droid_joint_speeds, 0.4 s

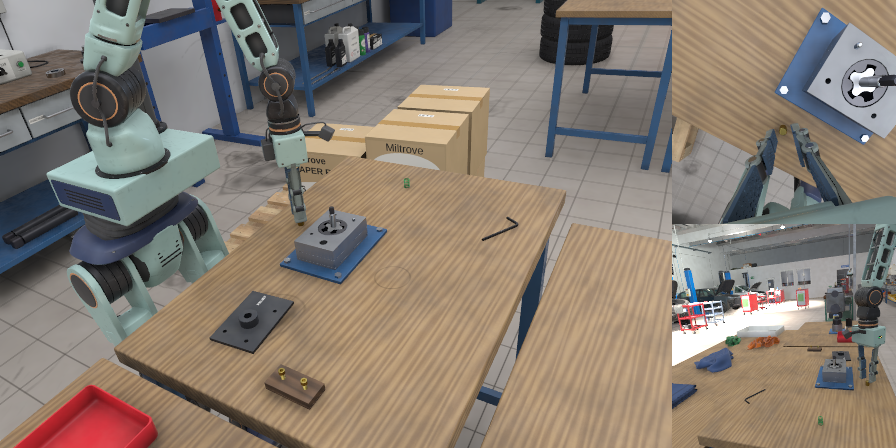R joints -29 24 1 138 -2 19 -13, 304 163 923, -1 0 -100, 71 -70 0, 27. Torso joints 436. Base. Camera 928 -589 1477, -49 69 -53, 85 52 -11

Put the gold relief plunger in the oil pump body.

[-0.01, 0.07, 0.00, -0.01, 0.00, -0.06, 0.01, 0.80, 0.000, 0.000, 0.000, 0.000]
